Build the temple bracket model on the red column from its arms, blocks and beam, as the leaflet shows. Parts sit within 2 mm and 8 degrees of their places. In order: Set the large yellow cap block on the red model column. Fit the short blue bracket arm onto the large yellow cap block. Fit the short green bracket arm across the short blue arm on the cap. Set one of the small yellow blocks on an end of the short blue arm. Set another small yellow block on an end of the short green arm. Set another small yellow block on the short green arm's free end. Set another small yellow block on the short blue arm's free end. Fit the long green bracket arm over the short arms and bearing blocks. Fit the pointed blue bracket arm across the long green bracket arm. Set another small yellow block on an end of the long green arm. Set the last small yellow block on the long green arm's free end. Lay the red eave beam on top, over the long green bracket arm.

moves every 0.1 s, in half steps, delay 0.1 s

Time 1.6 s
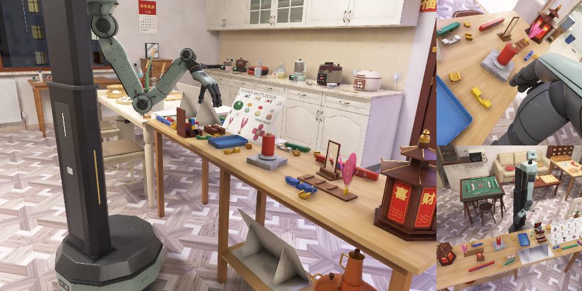C518 R491575669504600500574497433115t519487648i527625649m505626650r484626645e402579675

hold
Rm500498500
Ri497500500m500477498r500488501
Ri495500500m501448482r500451492
Ri494500499m502437455r502431465
Ri495500499m502457451r503444438
Rm502483467r504476447
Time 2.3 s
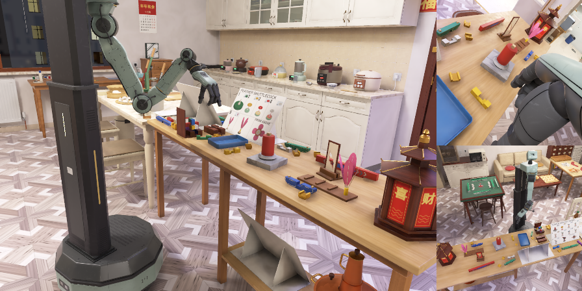C518 R491575669504600500574497433090t519487648i522623649m506570628r483573633e402579675

hold
Rm500498492r500499493
Ri500501500m500499494r500500498
R491504506498498501500t500503501i500498500m500500496
R479510516497492503500t500507501i500494500
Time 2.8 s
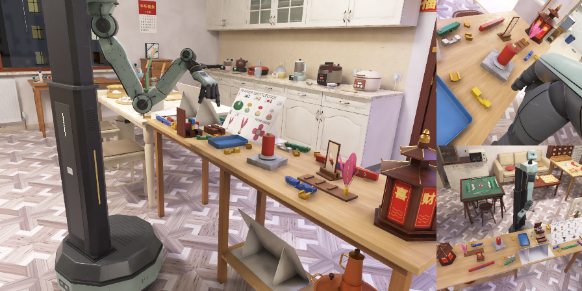C518 R491575669504600500574497433080t520487647i520620650m508552591r487548580e402579675

R465518532495484505500t500510501i500491500
R450522546491478506500t500510500i500491500
R438522564488468509500t500510500i500491500
R432520578485460512500t500510500i500496500
R433514584480456511500t500505500i500496500
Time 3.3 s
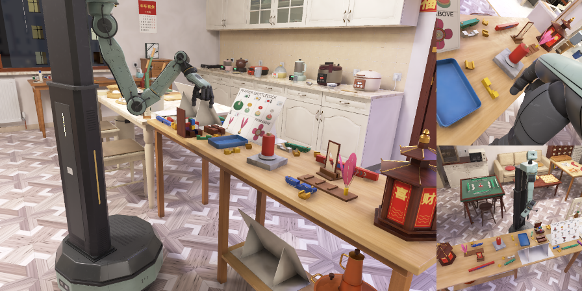C518 R480580679500600493585497447060t520501649i520607650m508552589r487549580e392583676

R438508585480454510500t500504500i500497500
R442502586480454510500t499500500i500501500
R446496585479454508500t500510500i500492500m500500499r500500499
R450492584479452506500t500501500i500499500m500500501r500499500
R450492584478454504500t500503500i500498500m500500501
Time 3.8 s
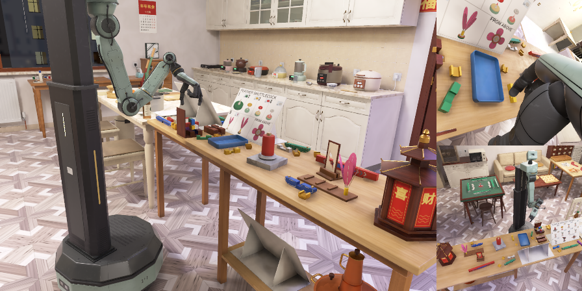C518 R463581701499596472599497488049t519509649i520602650m508553589r487549579e382585680

R448492586478454502500t500498500i500503500r500500501
R447492589479454499500
R446498593481454497500
R445508597480454495500
R448524599481458493500
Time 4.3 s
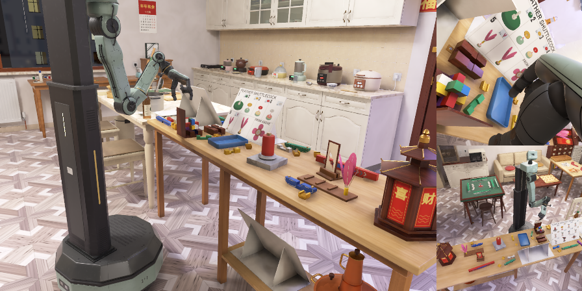C518 R449579725516588455595499532048t520510649i520602650m508552590r487548580e376585685

R454542599486462493500
R466560590491474496500
R477574578498488499500
R488576563
R496568547
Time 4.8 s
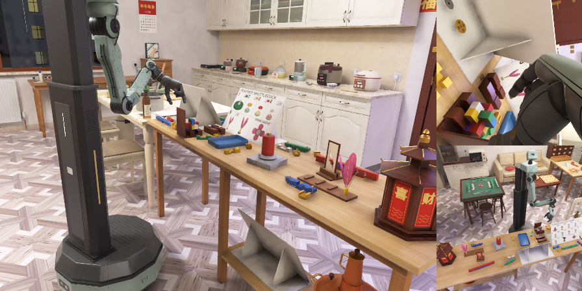C518 R439592749534580451582500557048t520510649i520602650m508552590r487548580e371585687

R500554533
R501538520
R501520512
R501508504
hold
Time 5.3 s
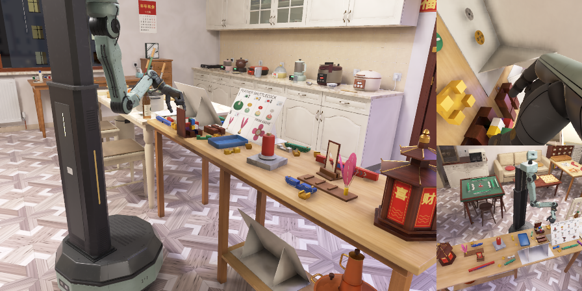C518 R439604758534581451582500557048t520510649i520602650m508552590r487548580e371585689

R500500500500500500500
hold
R500506500
R500520500e499518498
R500534500e500536500
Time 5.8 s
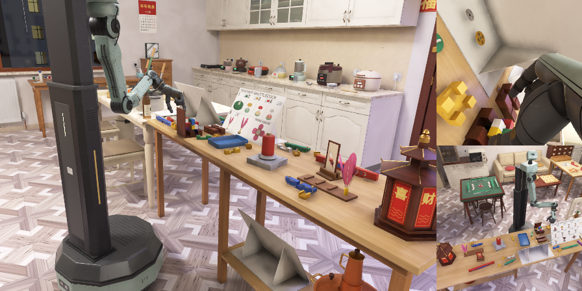C518 R439605758534581451582500557048t520510649i520602650m508552590r487548580e371585689

R500542500e500544500
R500540500e500542500
R500532500e501538502
R500516500e501522502
hold
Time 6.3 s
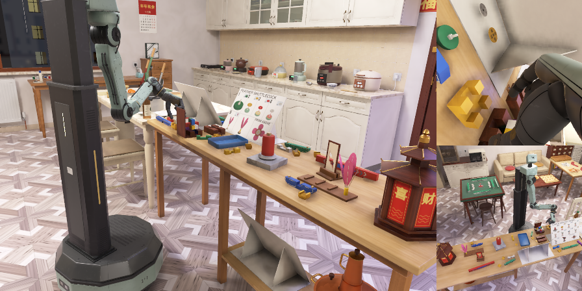C518 R439615758534581451582500557048t520510649i520602650m508552590r487548580e371595689

hold
hold
hold
R498522501500502500500
R497542503500504500500
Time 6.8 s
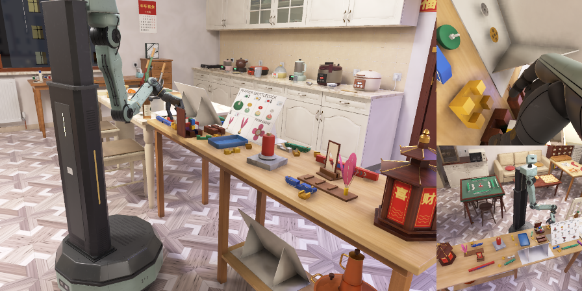C518 R439616758534581452582500557048t520510649i520602650m508552590r487548580e371596689

R499548502
R498544501
R498534501
R500520500
R500508500
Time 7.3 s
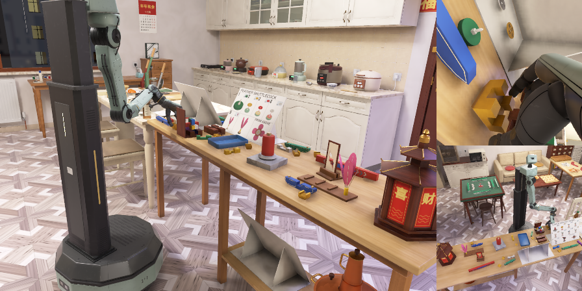C518 R438627758533580451583500555048t520510649i520602650m508552590r487548580e370596687

hold
R500500500
hold
Rt500502500
Rt500505500i500497500
hold
Rt500504500i500496500
Rt500504500i500496500
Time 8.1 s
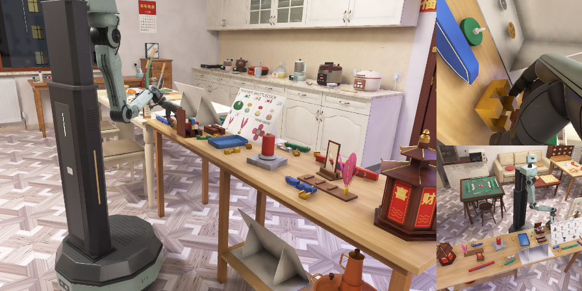C518 R438628758533581451583500556043t520514649i520600650m508552590r487548580e370596686

Rt500504500i500496500
Rt500504500i500496500
Rt500504500i500495500
Rt500504500i500495500
Rt500500499i500499500
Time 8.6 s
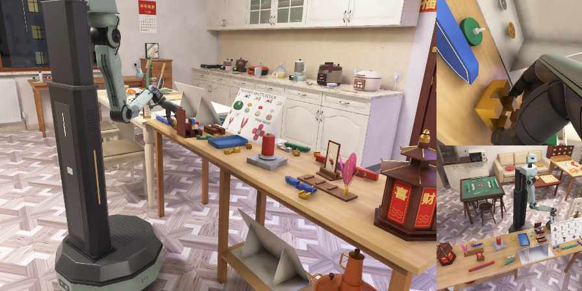C518 R438628758533581451583500556035t520519649i520594650m508552590r487548580e370596686

Rt501507499i501493499m500500498r500500498
Rt501514498i502486498m500499496r500500496
Rt501518497i502482497
Rm500500496r500500496
Rt501519497i502482497m500500496r500500497
Rt501518497m500500496r500500497
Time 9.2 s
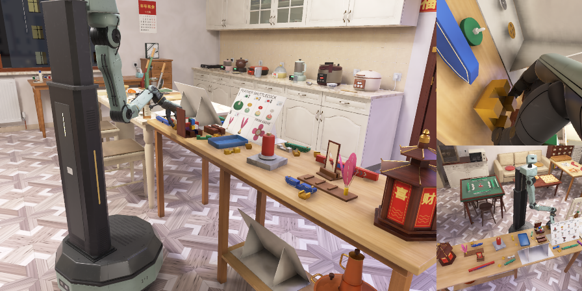C518 R438628758533581451583500556032t520521648i520592650m508552585r487549575e370596686

Rm500500496r500500497
Rt502518497r500501497
hold
Rr500500499
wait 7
R500482500
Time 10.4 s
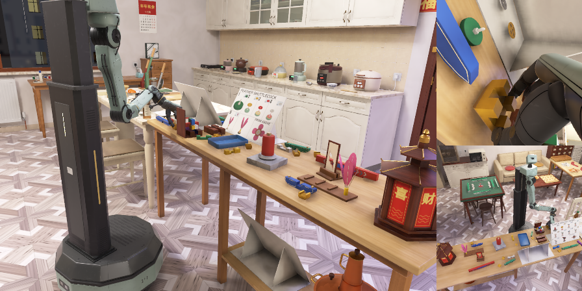C518 R438628758533581451583500556032t520521648i520592650m508552580r487549571e370596686

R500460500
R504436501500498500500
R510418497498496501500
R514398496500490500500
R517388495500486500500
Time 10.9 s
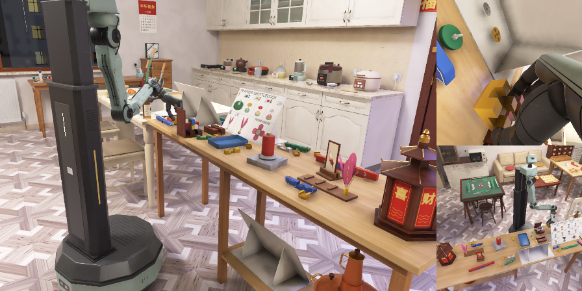C518 R439615758534581451582500557032t520521648i520592650m508552580r487549571e371596689

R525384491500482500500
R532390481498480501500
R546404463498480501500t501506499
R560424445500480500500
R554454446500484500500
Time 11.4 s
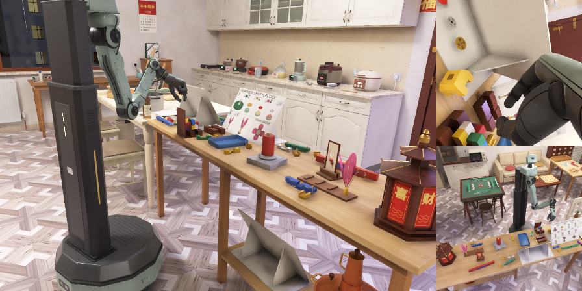C518 R448585753542581458571500571006t522538646i522575647m508552580r487549571e377593696

R528482472
R505498495
hold
R499504504502500501500t497488503i497511503m500500510r500500508
R502512508506498507500t497484503i497514503
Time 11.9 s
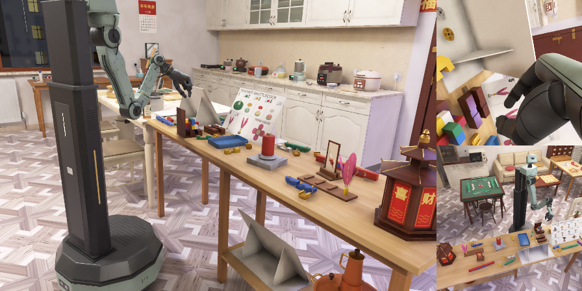C518 R455579747544581462565500576005t522539646i522575647m508552580r487549571e381593694

R501524512512498513500t498484502i498515502m500501507r500500507
R499534521520498520500t499487500i499511500
R498540525524496527500t500489500i500511500
R501542527530494534500t500490500i500509500
R503544526535494536500t500494500
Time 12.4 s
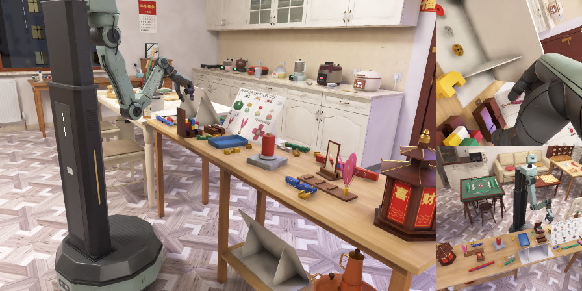C518 R454587752532591474564499577038t519517648i519596650m508552590r487549580e383593692

R503546526535496538500
R501548527533494539500
R501548527533494537500
R503546526532496535500
R502542524527496530500
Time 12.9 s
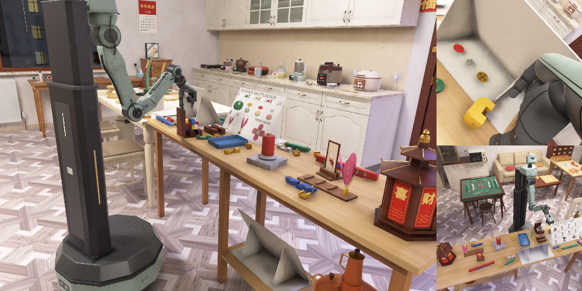C518 R453600760498600505560497580047t519511648i519601650m508552590r487549580e386594686

R501536520521496523500
R500530516515498517500
R499522513511500510500
hold
hold
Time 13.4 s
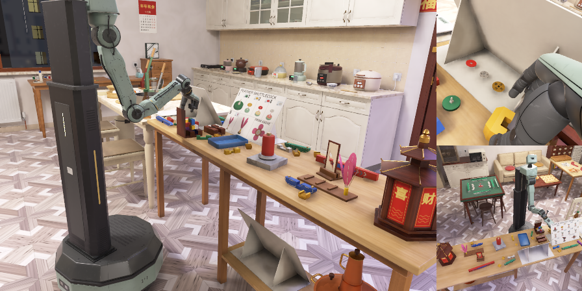C518 R453609767478595521559495581047t519511648i519601650m508552590r487549580e387594683

R505514503500498500500
R510530508
R513542509
R512548507
R507546502502500499500
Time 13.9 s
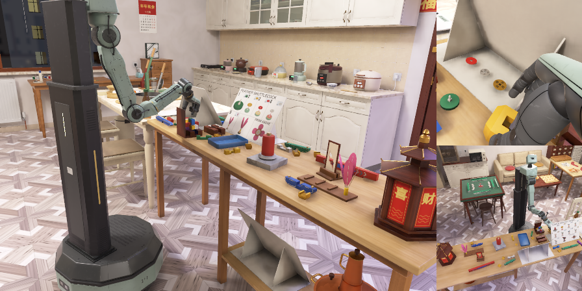C518 R454615768478595522558495582047t519511648i519601650m508552590r487549580e387594683

R502538499
R500524500
R500512500
R500506500
hold
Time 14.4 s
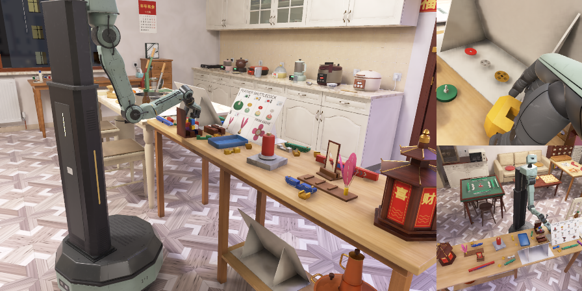C518 R455624768478595522558494582047t519511648i519601650m508552590r487549580e386595682

hold
Rt500504500i500499500
Rt500507500i500496500
hold
Rt500505500i500496500
Rt500504500i500495500
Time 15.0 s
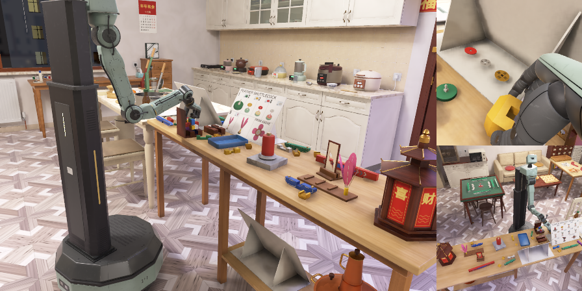C518 R455624768478595522558494581039t519517648i519598650m508552590r487549580e385595682

Ri500495500
Rt500499500i500499500
Rt501507499i501492499m500500499r500500499
Rt501516498i502484498m500499496r500500496
Rt502523496i503477496
Rm500500496r500500496
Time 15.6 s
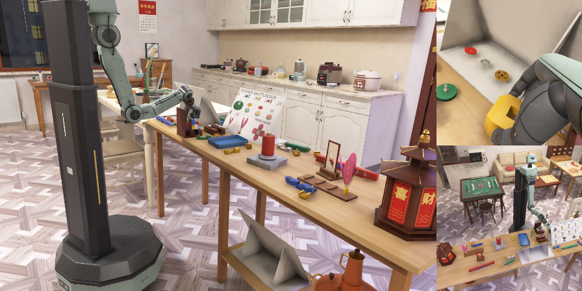C518 R455624768478595522558494581033t519520648i520593650m508552588r487549578e385595682

Rt502524496i503477496m500500496r500500497
Rm500500496r500500497
Rm500500496r500500497
Rm500500496r500501497
Rt504523496r500501497
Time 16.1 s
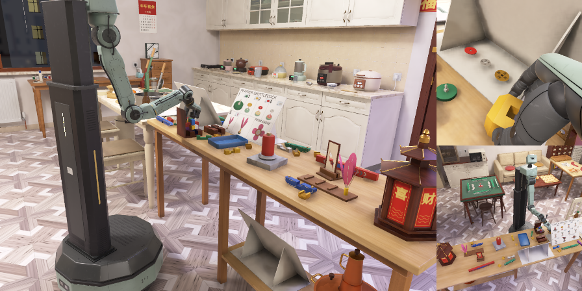C518 R455624768478595522558494581032t519521649i520593650m508552581r487549572e385595682

hold
hold
hold
Rt501523495
hold
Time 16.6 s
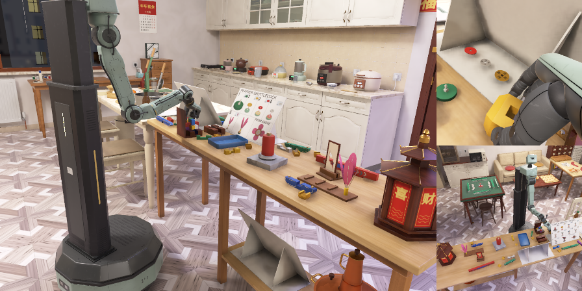C518 R455624768478595522558494581032t521521649i520593650m508552579r487550570e385595682

hold
hold
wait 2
R499490498
R498480499
R495470497
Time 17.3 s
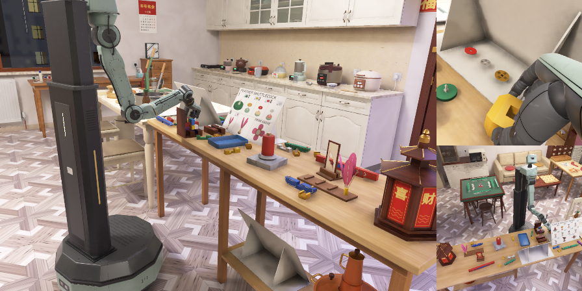C518 R455623768478595522558494581032t520521649i520593650m508552579r487550569e385595682

R493464496
R492464494
R493470496
R495478497
R495486497
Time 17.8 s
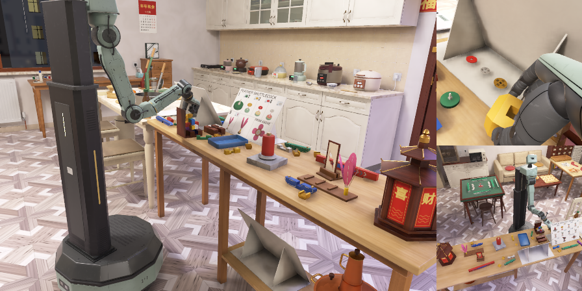C518 R453615767478595522558494581032t520521649i520593650m508552579r487550569e386595682

R498492499
hold
hold
hold
R501484489495498497500
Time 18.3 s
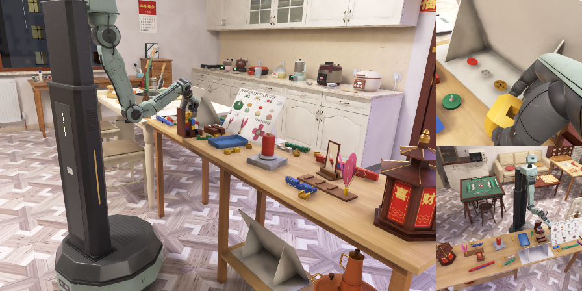C518 R453613767478595522558494581032t520521649i520593650m508552579r487550569e386595683

R505466480491496490500
R508446469485494483500
R510432458479492477500
R512418451473490468500
R511412449469488461500
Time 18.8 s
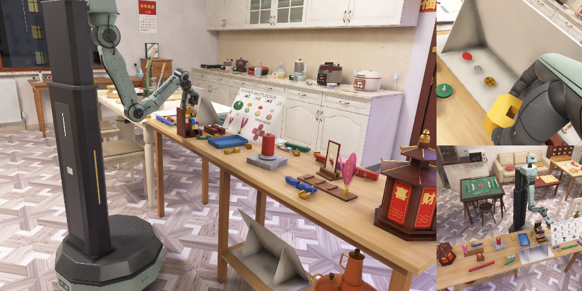C518 R455600758492599509553496585032t520521649i520593650m508552579r487550569e389594685

R511414449468486457500
R509418450468484457500
R510424452470484456500
R512430451472484456500
R517436448472484456500
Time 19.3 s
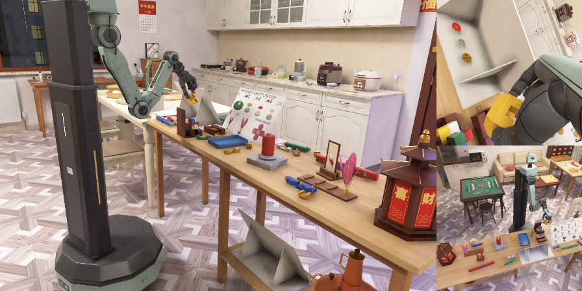C518 R460577743533593484541502591032t520521648i520593650m508552579r487550569e394591691

R526446443473482453500
R540470442475482453500
R552496439476484455500
R552522447480484458500
R548542454483484461500
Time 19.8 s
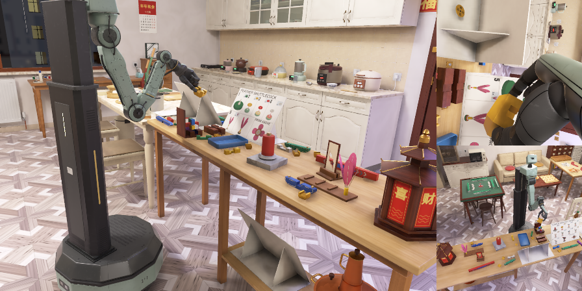C518 R472568727571565473528509596032t520521648i520593650m508552579r487550569e388594686

R540548450486486462500
R531542432488486464500
R525538417489484466500
R518526406491490475500
R510512404497498488500
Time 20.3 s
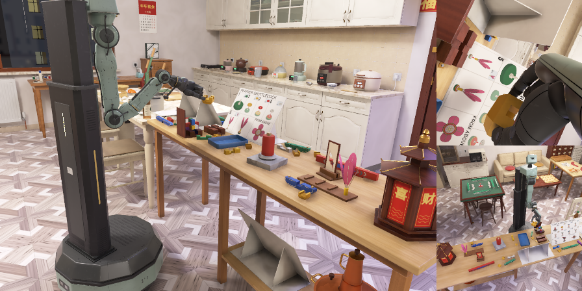C518 R482578709590537479518513598032t520521648i520593650m508552579r487550569e365598668

R505504410499500496500
R501502419
R500500432
R499500451
R499500471
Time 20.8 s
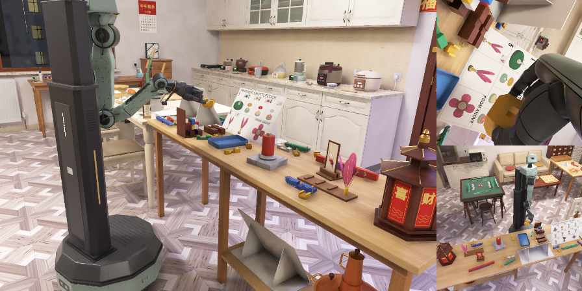C518 R483578687592534480517513598032t520521648i520593650m508552579r487550569e356598667

hold
hold
hold
R500500500
B500500495
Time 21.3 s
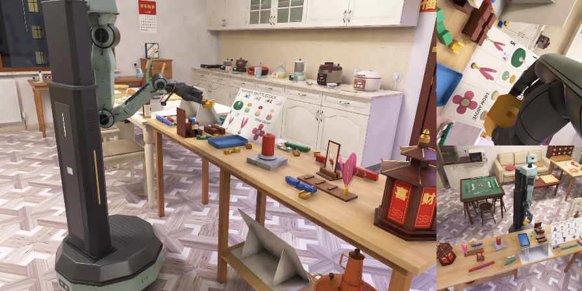C518 R483578685592534479518514598032t520521648i520593650m508552579r487550569e356598667

B500500487
B500500476
R501500498 B500500466
B500500458
B500500451
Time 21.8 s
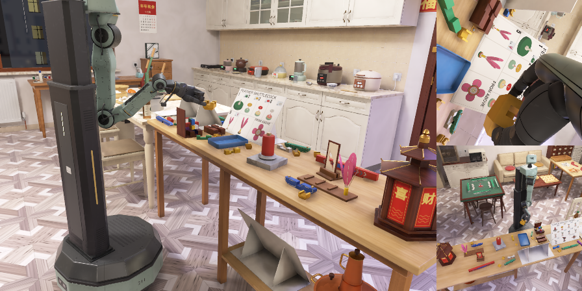C518 R485578674590534471526514596032t520521648i520593650m508552579r487550569e357598667

B500500445
B500500440
R499500498 B500500438
B500500437
B500500438
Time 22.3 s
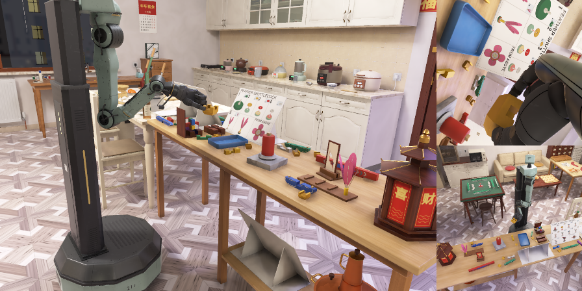C518 R487579643581534452546514588032t520521648i520593650m508552579r487550569e360598665

B500500440
B500500444
B500500450
B500500458
B500500467
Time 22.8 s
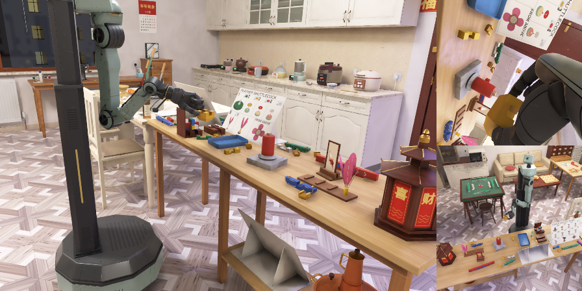C518 R482579615569534436563513576032t520521648i520593650m508552579r487550569e363598663

R501498502 B500500475
B500500485
R501500504 B501500495
B507500500
B517500501
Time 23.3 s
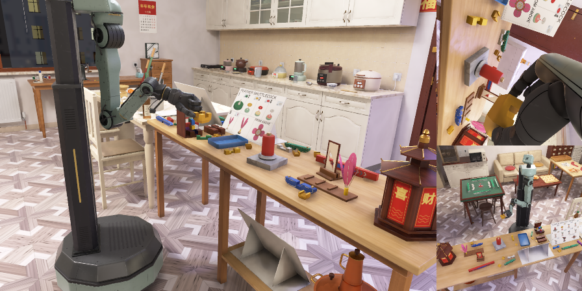C518 R480578607565534432568513572032t520521648i520593650m508552579r487550569e364598662

B528500501
B538500500
R504502501 B546500500
B552500500
B556500500
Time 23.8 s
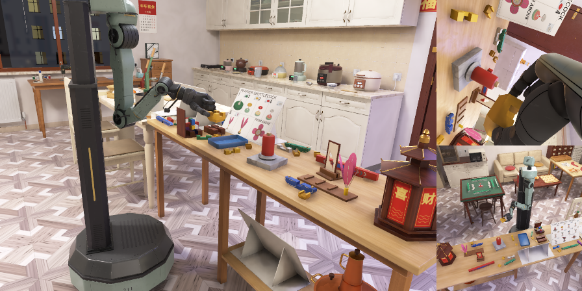C518 R498578613565534432568513572032t520521648i520593650m508552579r487550569e380598668

B557500500
B557500500
B554500500
B549500500
B543500500
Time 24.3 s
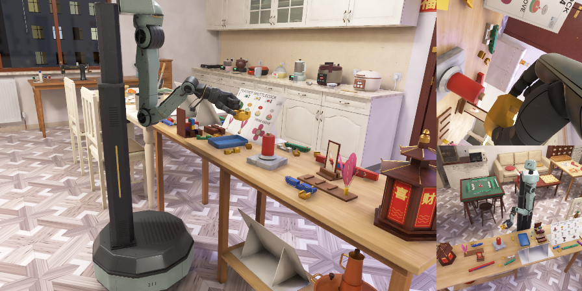C518 R527579624565534432568514572032t520521648i520593650m508552579r487550569e409598678

B534500500
B524500500
B514500500
hold
hold
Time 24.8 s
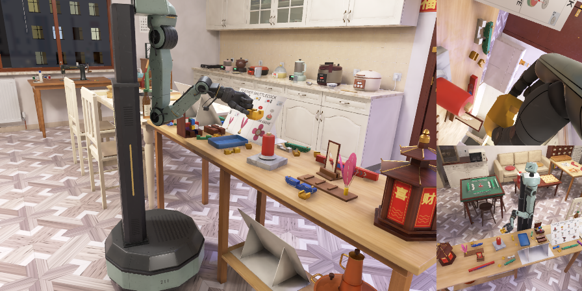C518 R541579628565534432568514572032t520521648i520593650m508552579r487550569e424598683

hold
hold
hold
hold
hold
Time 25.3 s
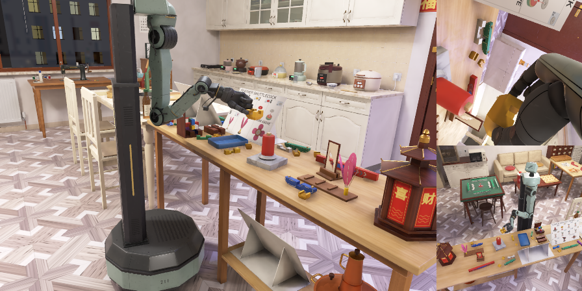C518 R540579628565534432568514572032t520521648i520593650m508552579r487550569e424598683

R512504491
R528510482
R546518471500502500500
R556522462
R556524462499502498500
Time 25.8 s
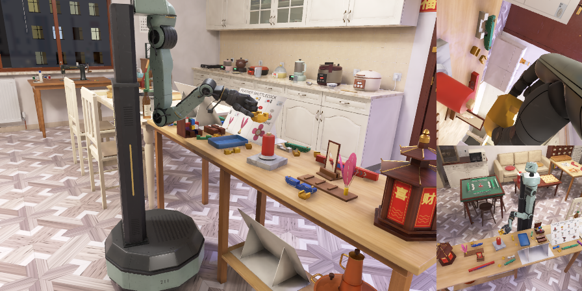C518 R548581623564534431569514571032t520521648i520593650m508552579r487550569e429598680

R551520466
R538514478
R523508486
R511504493
hold
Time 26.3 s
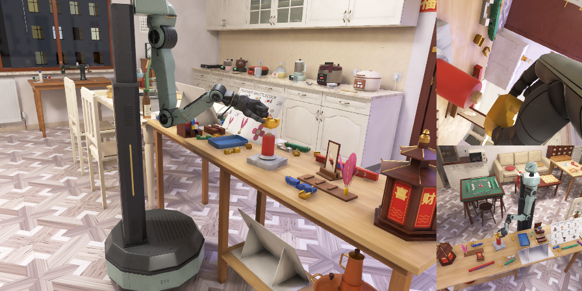C518 R558586616564533431570513571032t520521648i520593650m508552579r487550569e438598675

hold
R498508507499502498500
R497516511498502499500
R497520511
R496518509498500499500
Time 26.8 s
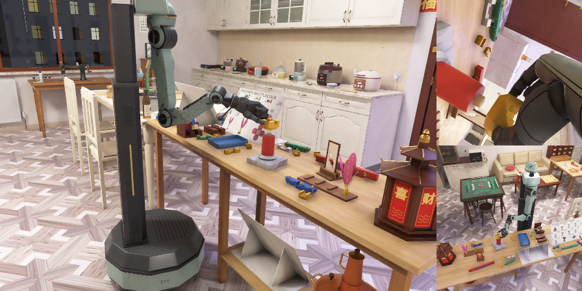C518 R558588617564532430570513570032t520521648i520593650m508552579r487550569e436598676

R497516505
hold
R500504500
hold
R500500500
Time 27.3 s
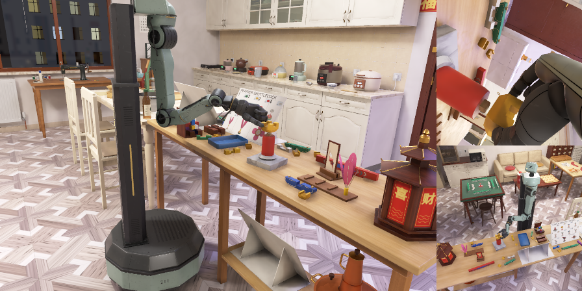C518 R558591618564531430570514570032t520521648i520593650m508552579r487550569e434598677

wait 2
R500502500
R500506500
R500506500
R500504500
R500504500
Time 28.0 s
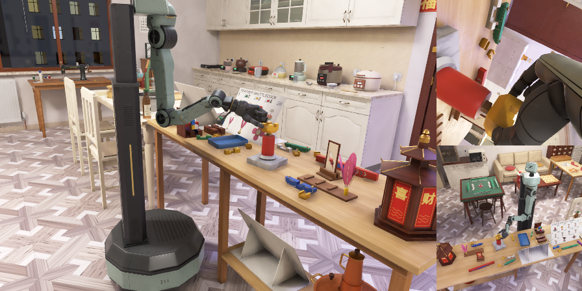C518 R558592618564531430570514570032t520521648i520593650m508552579r487550569e434598677

R500506500
R500508500
R500510500
R500510500
R500510500
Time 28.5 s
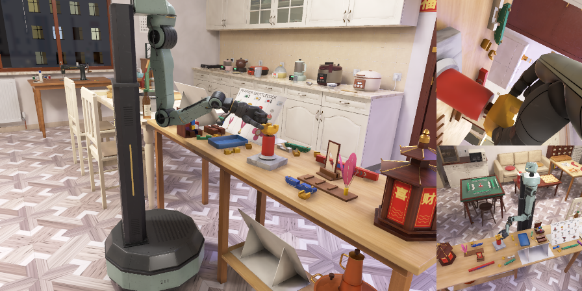C518 R558594618564531430570514570032t520521648i520593650m508552579r487550569e433598678

R500508500
R500508500
hold
hold
hold
R500500500t502511499i501488499
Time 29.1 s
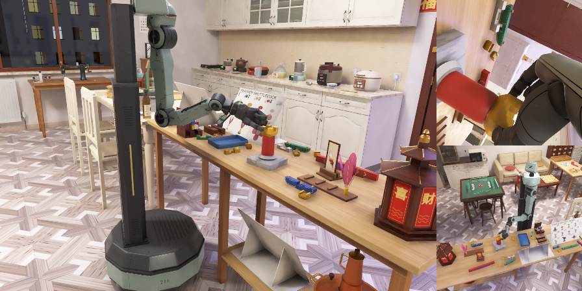C518 R558596618564531430570514570032t520521648i520593650m508552579r487550569e432598678

Rt499500500i500499500
Rt500499500i500501500
hold
Rt500500499
Rt500499500i500501500
